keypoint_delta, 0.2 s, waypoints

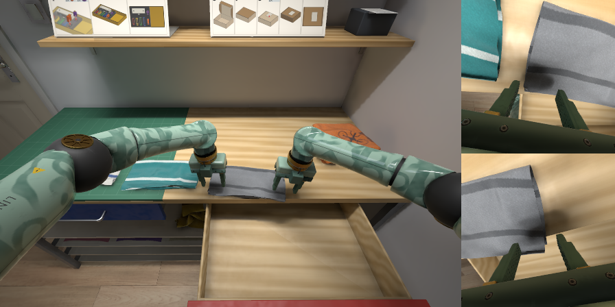R 185 539 406, -11 99 1, 99 11 -11, 60. L -60 540 429, 11 99 -3, 99 -11 -10, 60. Base. Head 0 43. Camera 1370, 0 68 73, 100 0 0

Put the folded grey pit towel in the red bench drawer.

R500503499500499501500499501 L500503500500499501500499501 B500500500 E500500
